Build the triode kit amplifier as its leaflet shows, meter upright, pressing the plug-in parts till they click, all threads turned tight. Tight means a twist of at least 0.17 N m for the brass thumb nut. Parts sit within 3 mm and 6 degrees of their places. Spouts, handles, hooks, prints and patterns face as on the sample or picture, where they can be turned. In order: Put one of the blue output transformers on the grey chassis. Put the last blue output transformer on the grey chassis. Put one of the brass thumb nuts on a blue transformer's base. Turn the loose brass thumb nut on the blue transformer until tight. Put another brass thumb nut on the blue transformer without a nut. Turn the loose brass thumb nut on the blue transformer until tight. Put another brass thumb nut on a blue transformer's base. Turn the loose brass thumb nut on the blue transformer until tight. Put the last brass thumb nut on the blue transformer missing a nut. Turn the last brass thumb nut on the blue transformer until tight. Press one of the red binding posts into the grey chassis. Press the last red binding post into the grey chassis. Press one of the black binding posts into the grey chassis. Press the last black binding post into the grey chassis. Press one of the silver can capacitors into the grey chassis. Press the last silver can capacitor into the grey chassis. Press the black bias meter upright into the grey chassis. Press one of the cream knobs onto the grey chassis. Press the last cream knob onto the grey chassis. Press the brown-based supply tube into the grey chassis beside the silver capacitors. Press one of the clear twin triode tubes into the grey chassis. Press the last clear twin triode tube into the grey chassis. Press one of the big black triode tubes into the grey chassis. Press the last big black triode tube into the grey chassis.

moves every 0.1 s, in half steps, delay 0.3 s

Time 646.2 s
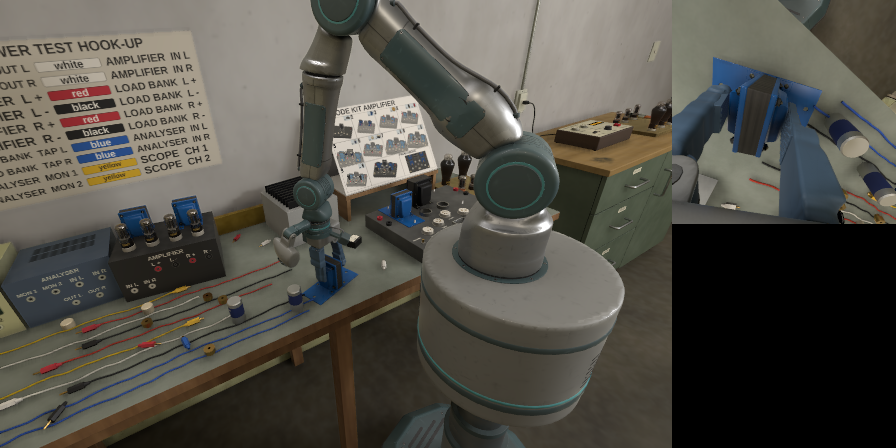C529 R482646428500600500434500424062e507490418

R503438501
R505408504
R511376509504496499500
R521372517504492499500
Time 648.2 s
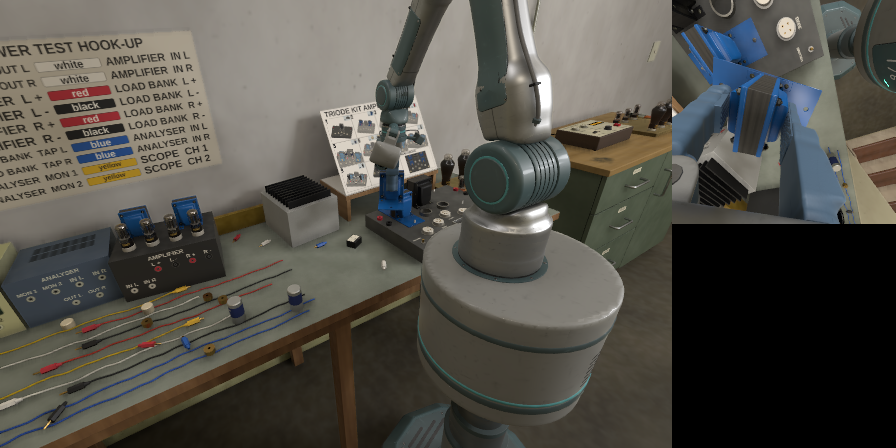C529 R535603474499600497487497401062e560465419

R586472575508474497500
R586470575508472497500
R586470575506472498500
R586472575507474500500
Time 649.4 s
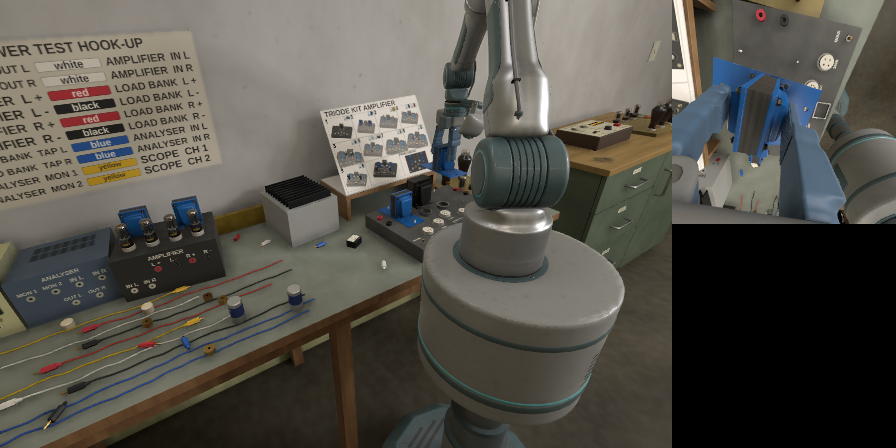C529 R591602521500600498546498411062e582479447

R516554513506494501500
R506548506
R501534502
R500516500
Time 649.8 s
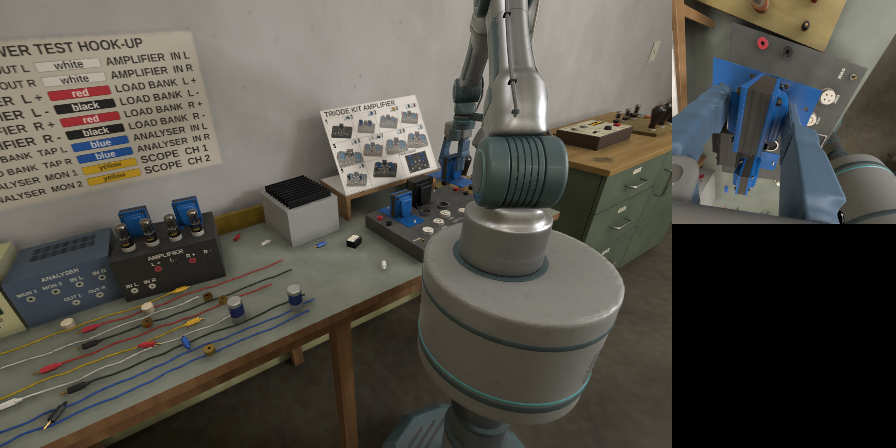C529 R599614528500600497553498415062e586487456

R498496501
R499486498
hold
R499484498
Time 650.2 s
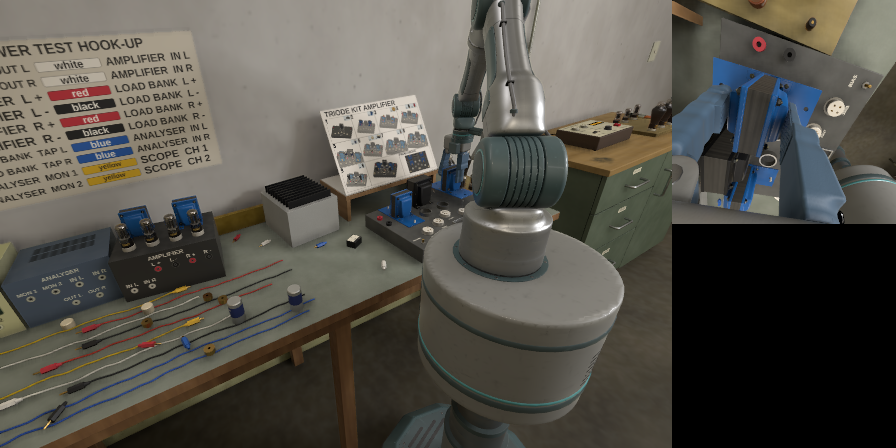C529 R599624528501600498554498416062e588492461

R499484498507500503500
hold
R499486498
R496494501
R492498503
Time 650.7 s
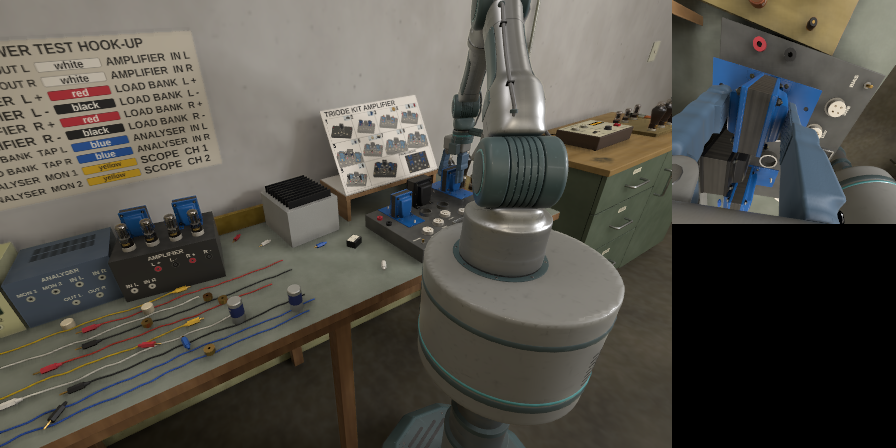C529 R599624528501600499554499416062e588492461

R494496502
R498492501
R499488498505500504500
hold
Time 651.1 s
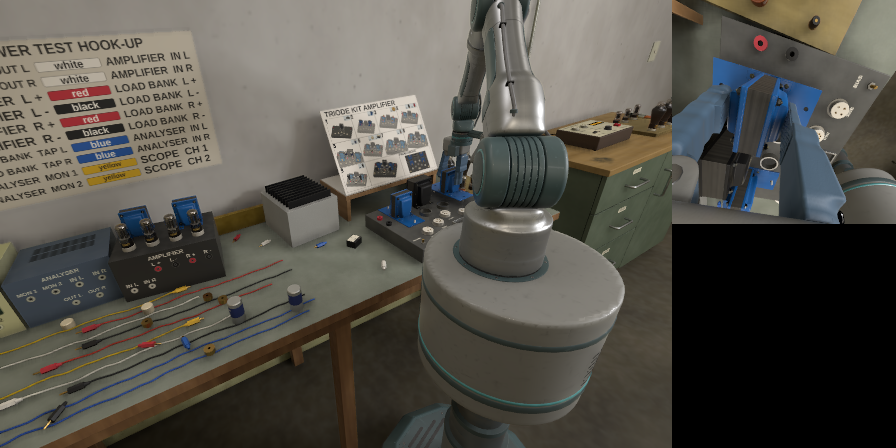C529 R598626529500600499554499416062e587494462

hold
hold
hold
R498484497
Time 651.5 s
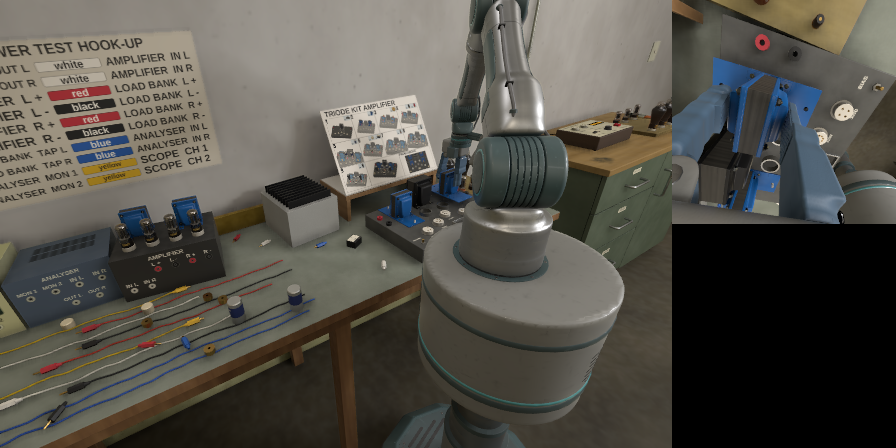C529 R598627529500600500554500416062e587494463

hold
R498482497
hold
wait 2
R502486496
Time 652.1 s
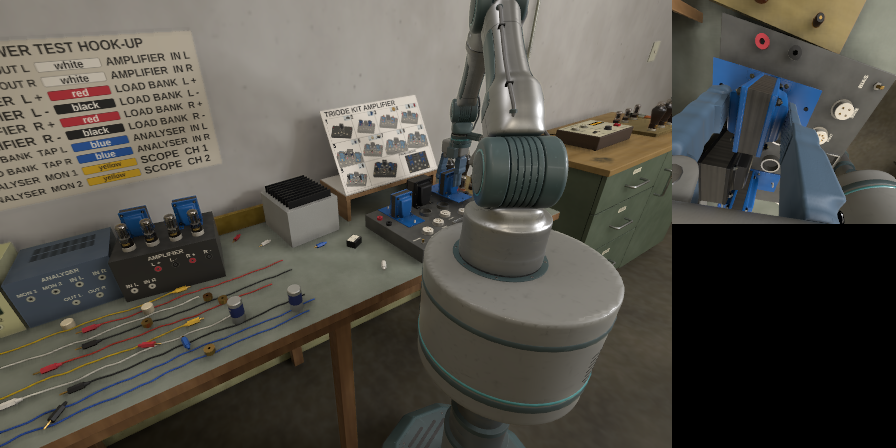C529 R597627529500600500554500416062e587494463

R502488496
R502490496
R501488497
R499490498
R499494498
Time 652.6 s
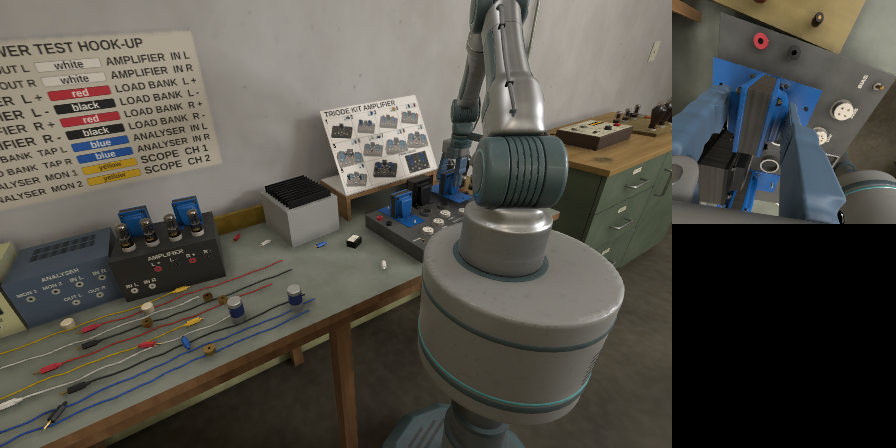C529 R598628529500600500554500416062e588494463

hold
hold
hold
R499488498
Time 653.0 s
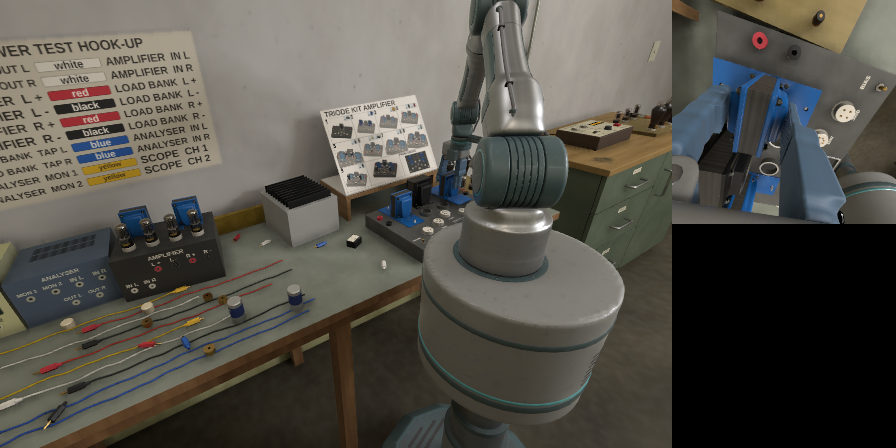C529 R598630529500600499554500416062e588495464

R499494498
R501496497
R502492499
hold
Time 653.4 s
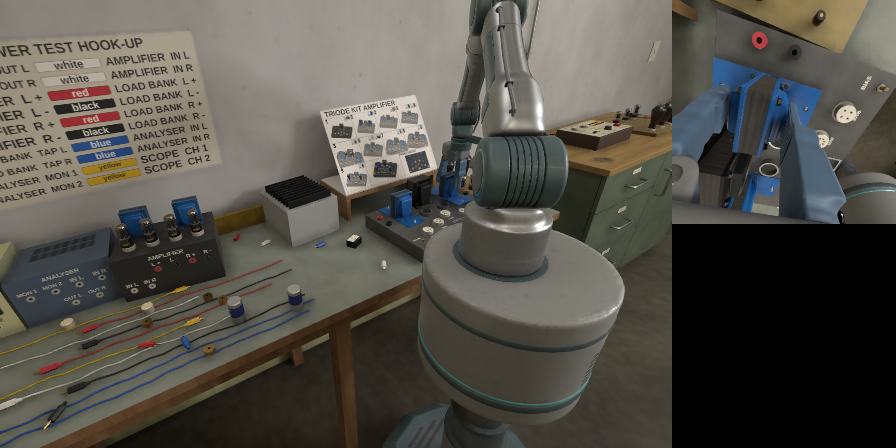C529 R598630529500600500554500416062e588495464

R499484498
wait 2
R499486498
R499488498
hold
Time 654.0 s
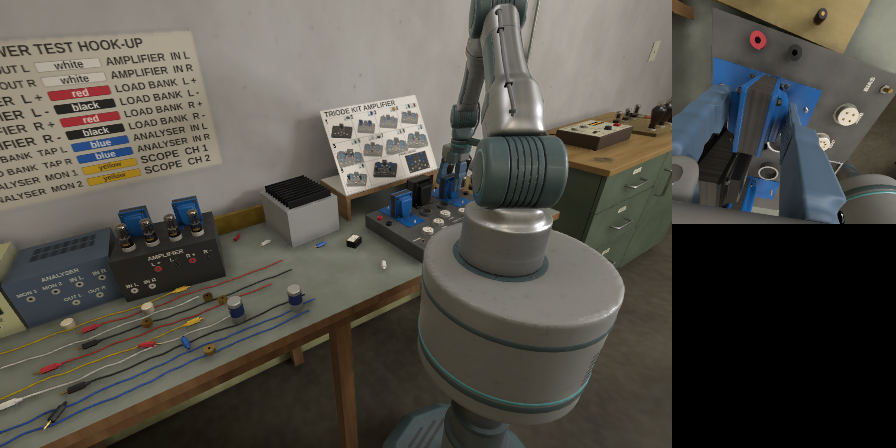C529 R598632529500600499554499416062e588497465

hold
R501502497502500499511
hold
R499502496
hold
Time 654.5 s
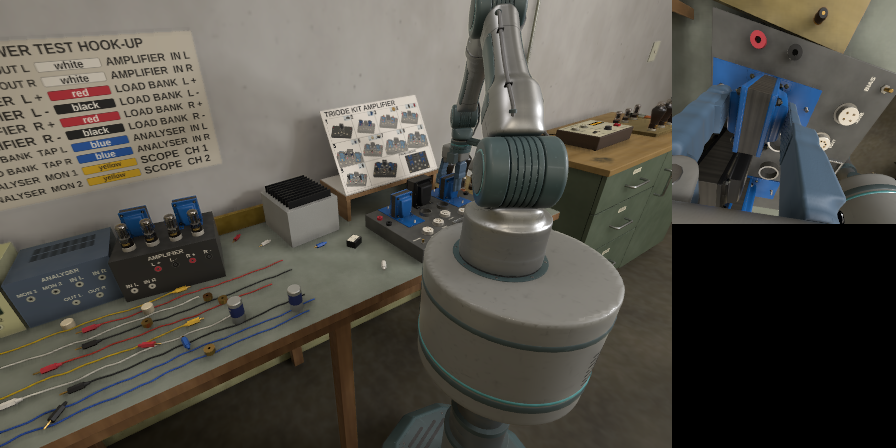C529 R598632529500600499554499416062e588497465

hold
hold
R499490496
R501476494
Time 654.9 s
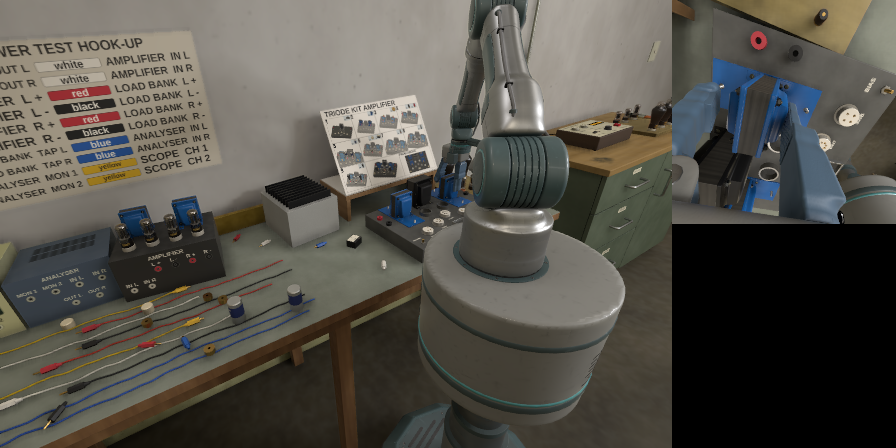C529 R598632529500600500554500416073e588497466

R503456493
R501436494
R488430486500502500500
R468438473500506500500
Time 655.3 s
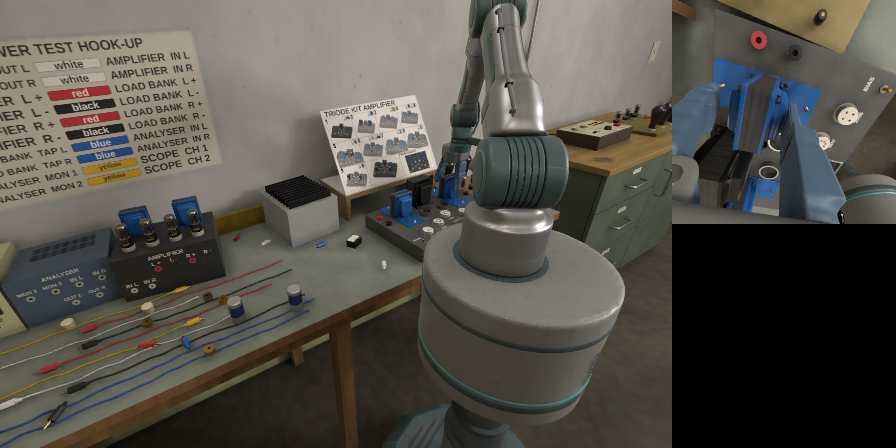C529 R598631529500600500554500416073e588496465

R446456455500512500500
R428474440500516500500
R418486432500516500500
R415494430499516503500
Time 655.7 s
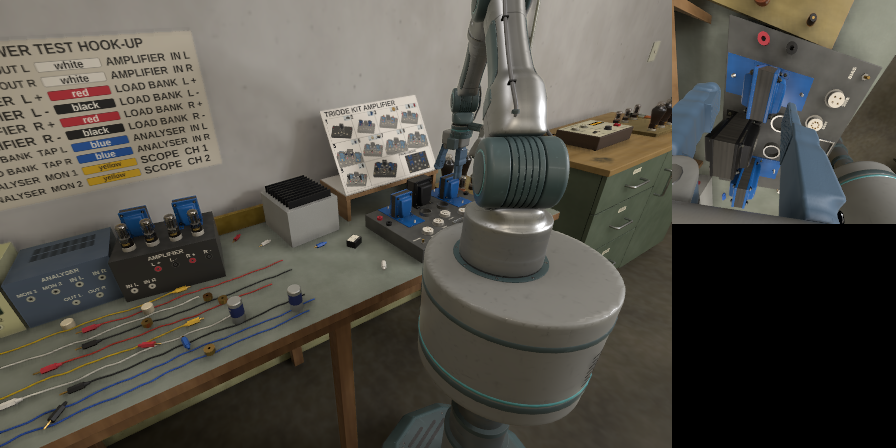C529 R594617525500600500551500414073e583485455

R415498430499516503500
R416502428498518501500
R415504430498518501500
R415506430499516503500
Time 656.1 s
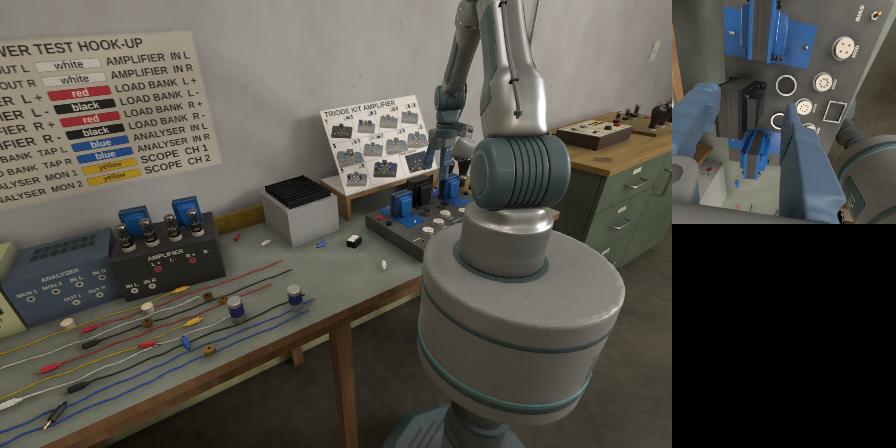C529 R578614512500600500541500409073e577479448

R415506430499516503467
R416504428498518501500
R415506430498518501500
R415506430499516503500
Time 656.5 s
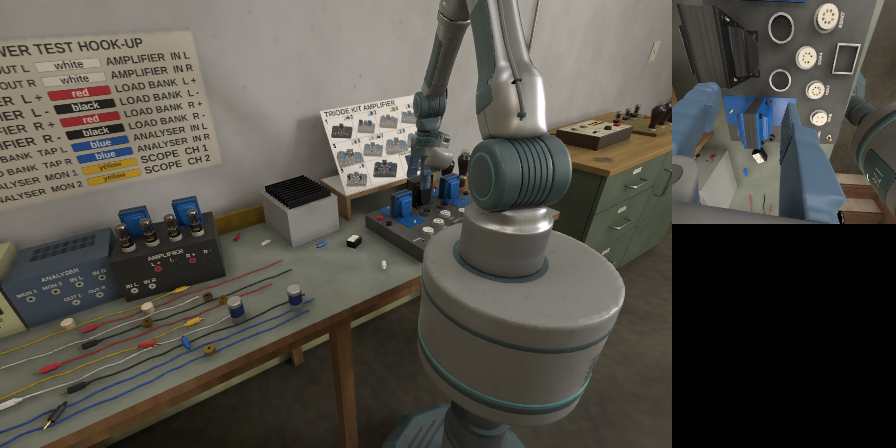C529 R560616497500600500529500404073e568475441

R413506428499516503500
R413506428499516503500
R415506430499516503500
R415506430499518503500
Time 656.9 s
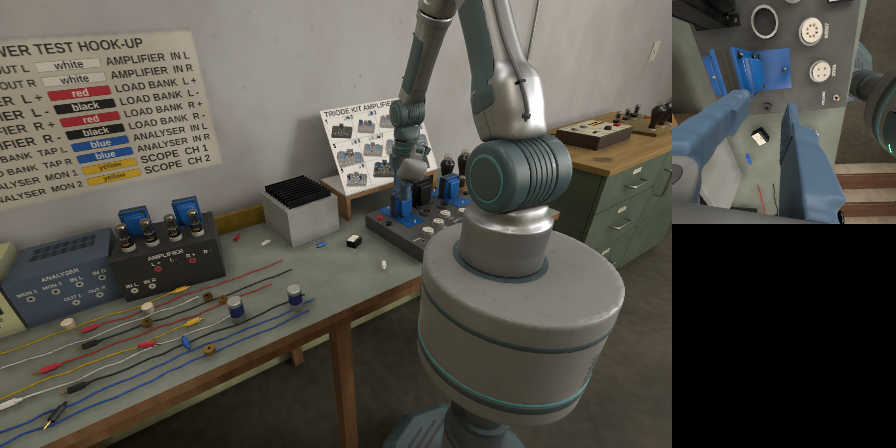C529 R542617483501600500516500401040e559472435

R413506428498518501500
R412506429498516501500
R413506431499516503500
R413506431498518504500
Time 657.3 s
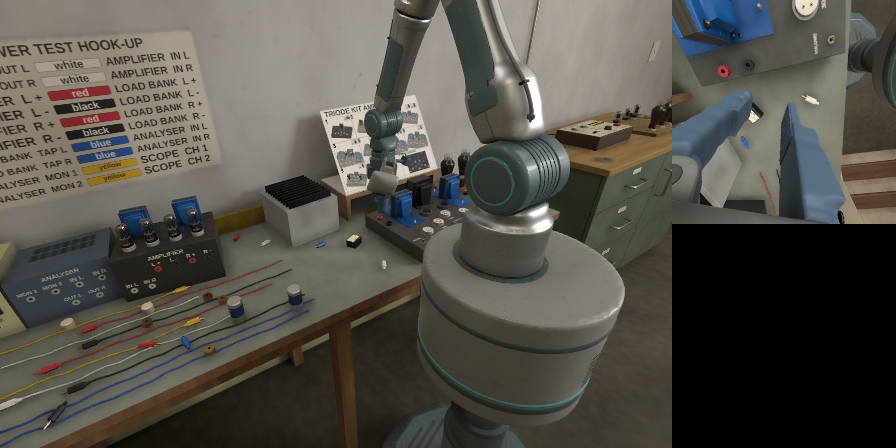C529 R525619468501600501503501400040e549471428

R415506430498518504500
R413508431499516503500
R413508428499516503500
R413506428497518502500
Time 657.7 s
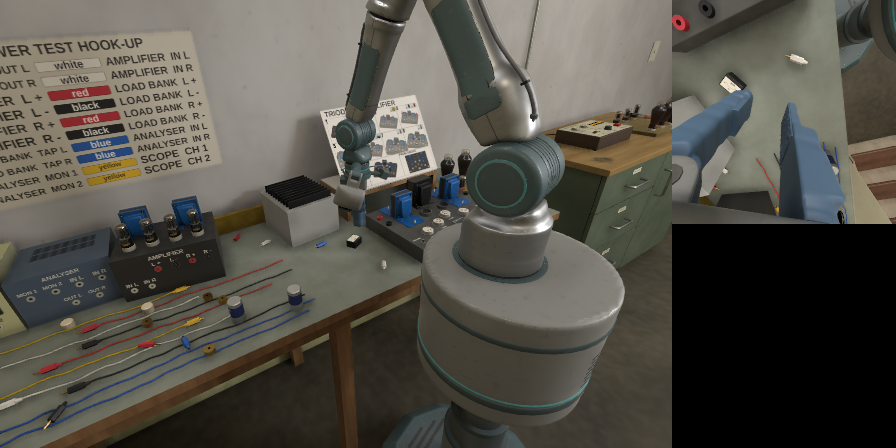C529 R506621453501600501490501400040e538472422

R413506431497518502500
R413506431499516503500
R415506430499516503500
R415506430497518502500
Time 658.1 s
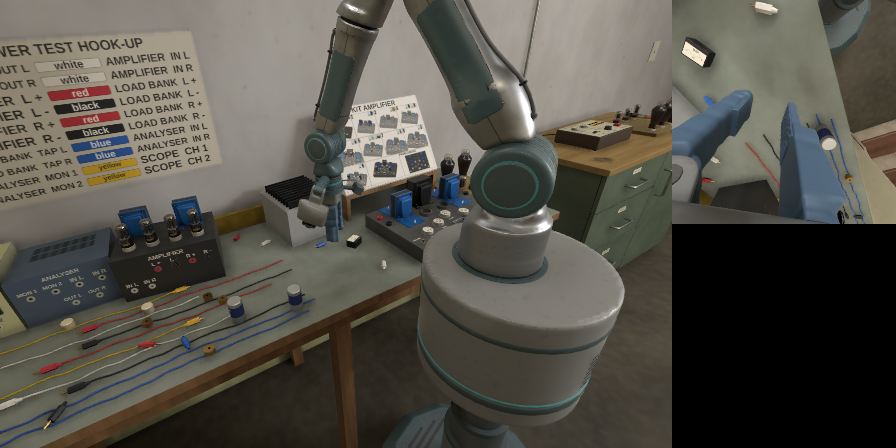C529 R488623438501600501478501403040e528475415

R414508432497518502500
R414508432498516501500
R415506430498516501500
R415506430499518503500
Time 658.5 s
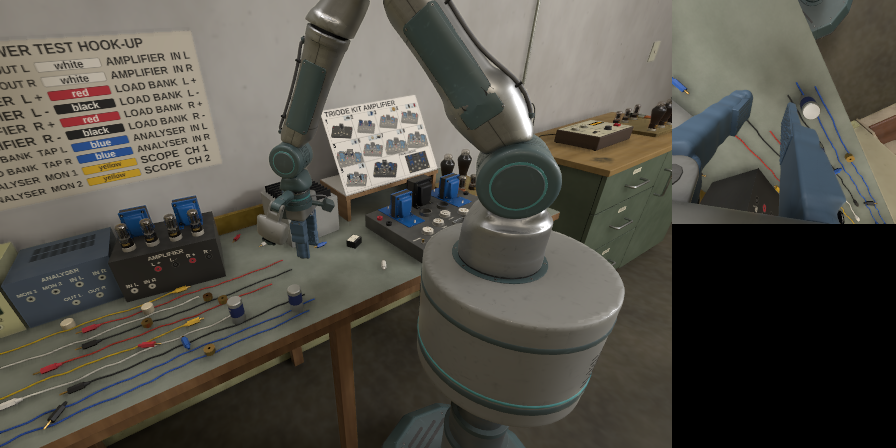C529 R470624423501600501465501406040e517479407

R416506431499518503500
R417508433498516501500
R417510433497516502500
R418514432498516504500
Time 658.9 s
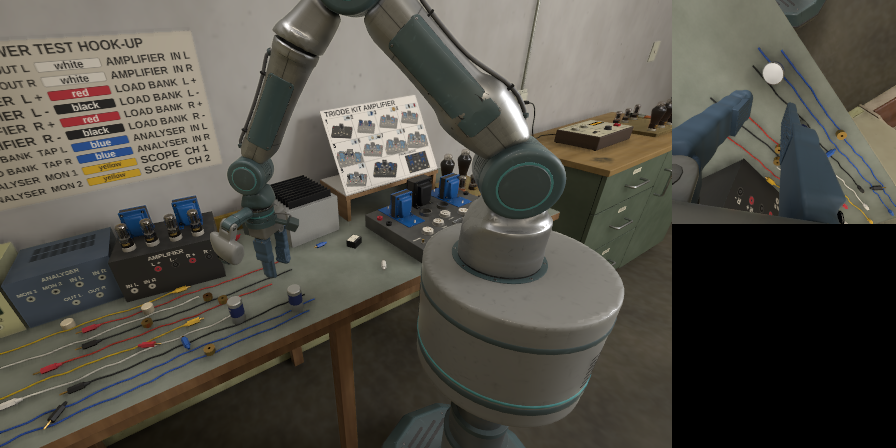C529 R452626408501600501453501412040e507485398

R420518433499516503500
R421524435498516501500
R430534441498514501500
R442542452499512503500
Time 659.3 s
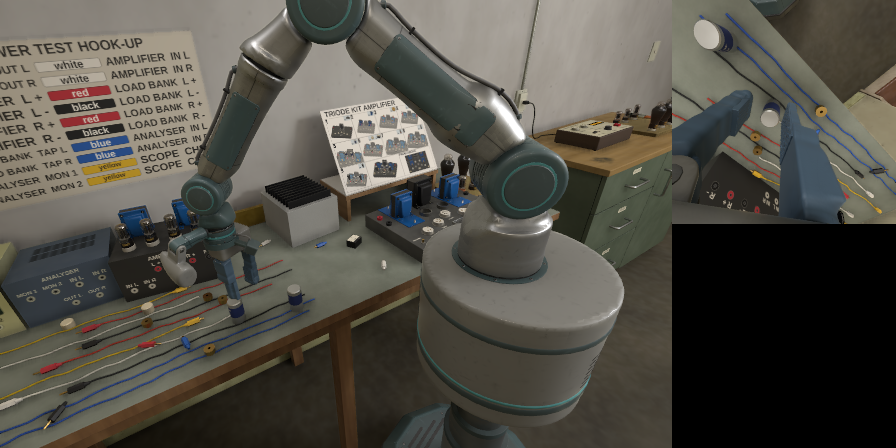C529 R434629393501600500443500418040e498494391

R457548464499510503500
R474552479
R489550491499502503500
R498538497
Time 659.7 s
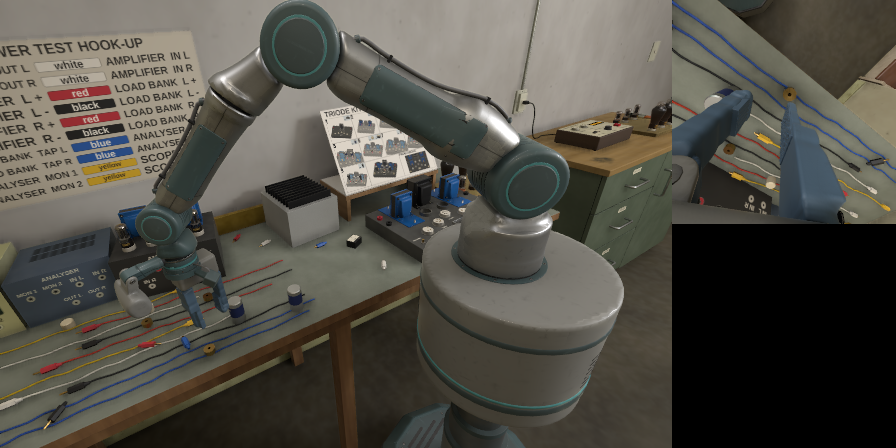C529 R418637380501600500434501425040e488507384

R503522501
hold
hold
R503496501
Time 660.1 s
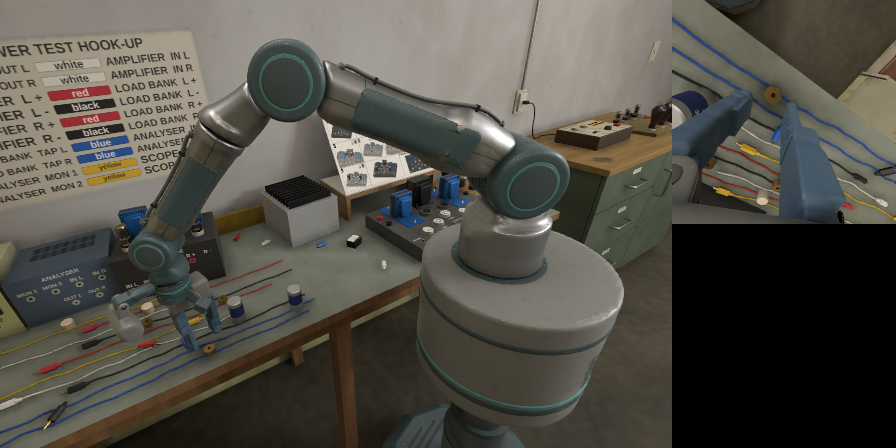C529 R414647377500600500432501427040e483517382

hold
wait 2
R506498501
hold
hold
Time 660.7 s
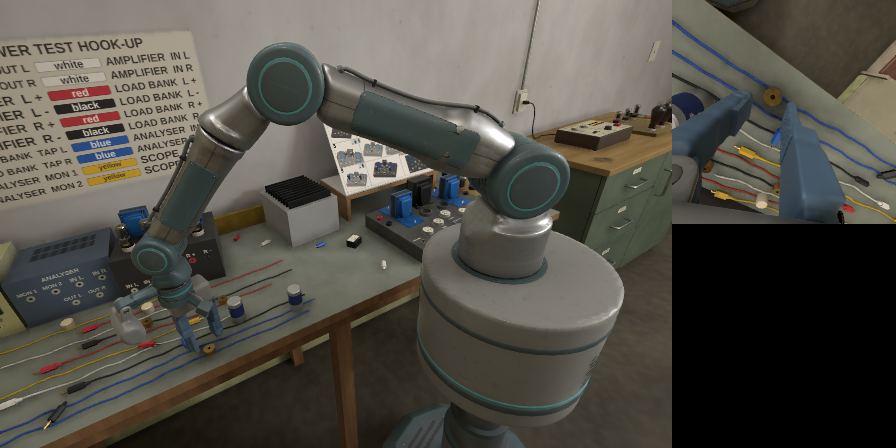C529 R414649377500600500432500427040e482517382

hold
R508498497
R513500494
R514508493
R511516495
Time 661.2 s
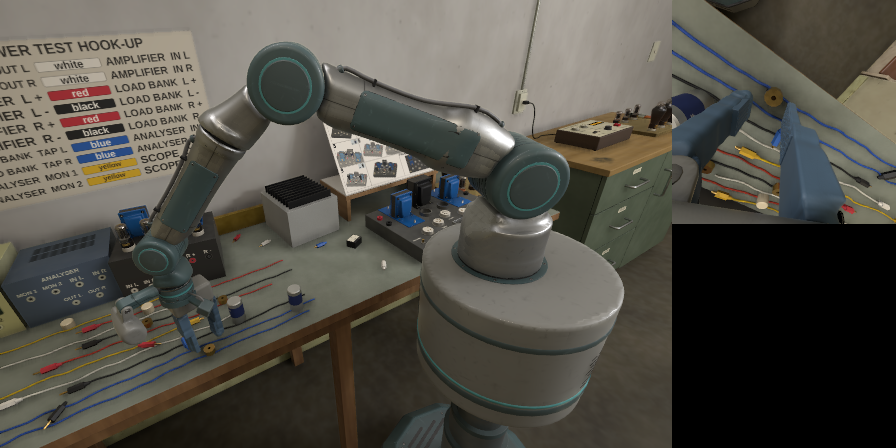C529 R415649377500600500432500427040e482517382

R508524497
R504524499
R507518503
R509510506
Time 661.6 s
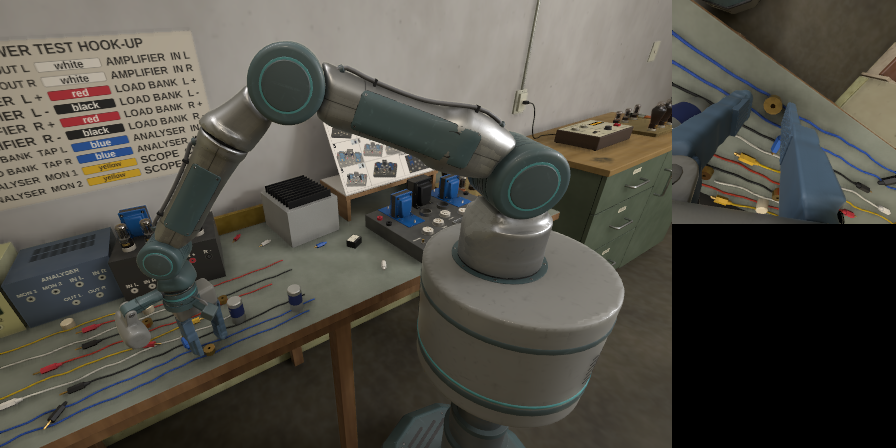C529 R417651376500600500432500427040e482517381

R508504504
hold
hold
R503498501500500500496
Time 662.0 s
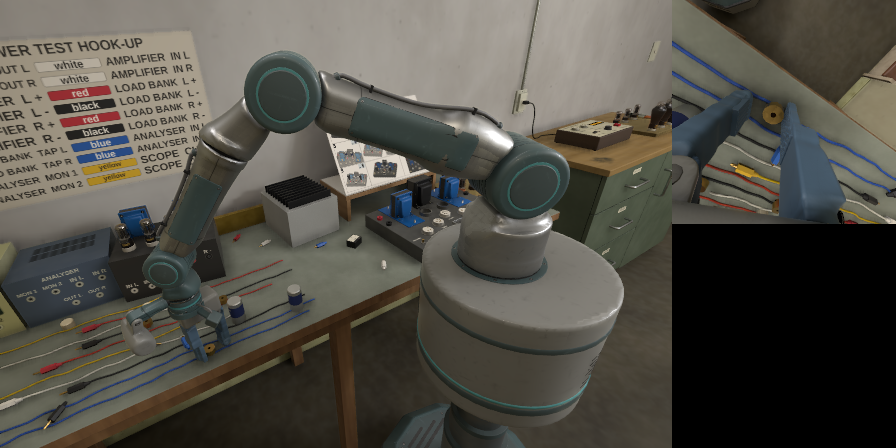C529 R418656376500600500432500427040e481520381

hold
R504498502500500500460
hold
hold
hold
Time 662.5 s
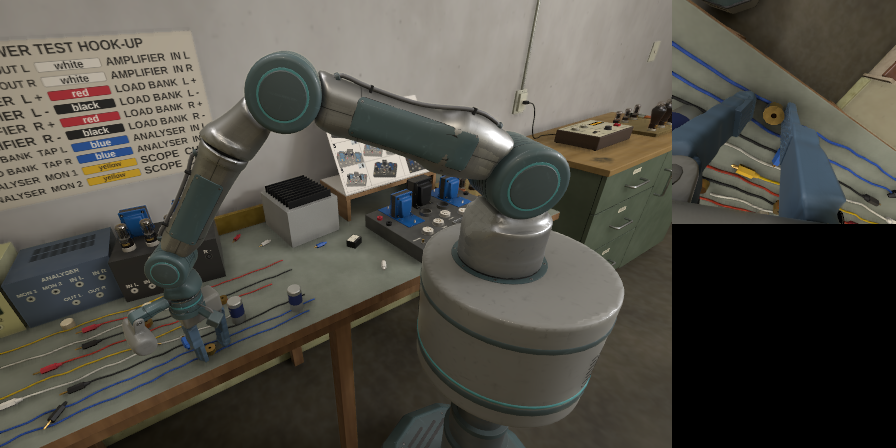C529 R418656377500600500432500427029e481520381

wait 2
R503484501
R503466501
R511442505
R521428513
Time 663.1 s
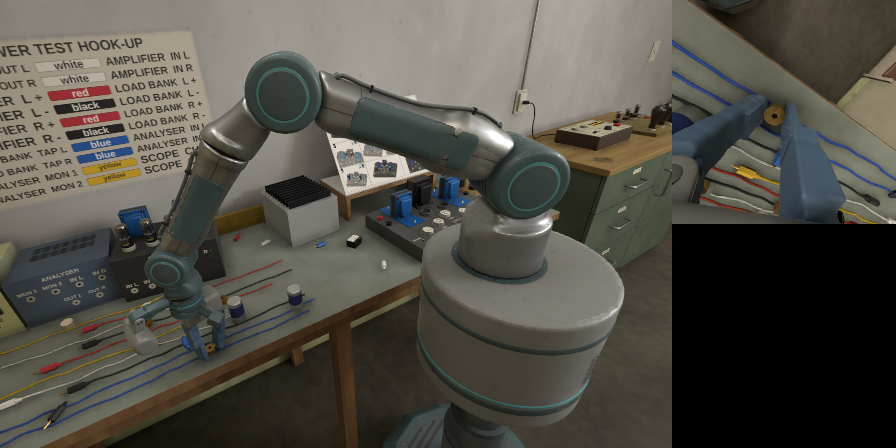C529 R418656377500600500432500427023e481520382

R540422528
R558426543
R573438555
R582452561
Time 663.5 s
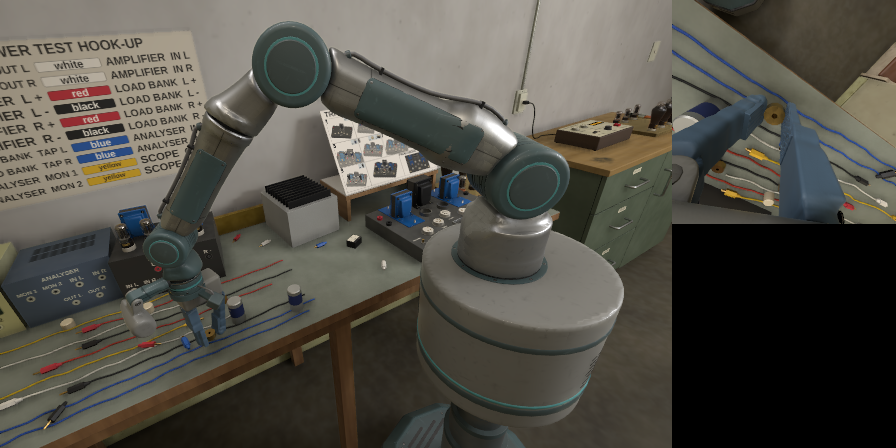C529 R421644379499600500432500427023e485511382

R585466563
R587474565
R589480565
R590484567
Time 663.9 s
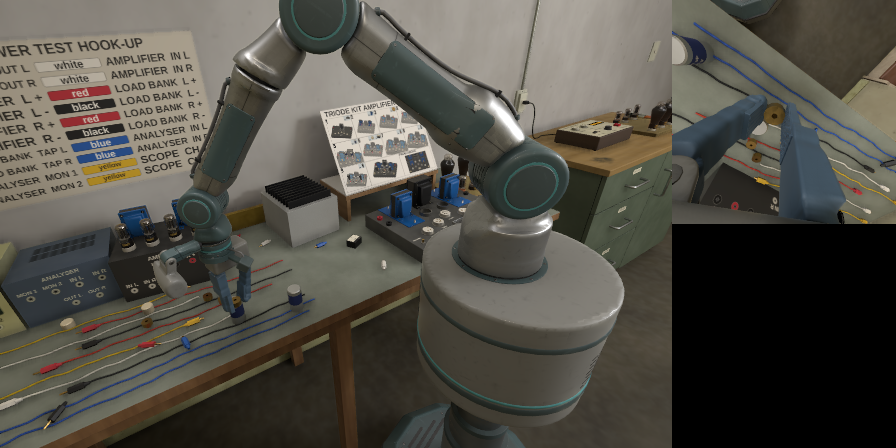C529 R436632391499600500432499427023e496496389

R590486567
R589488568
R589488568502502499500
R590490567
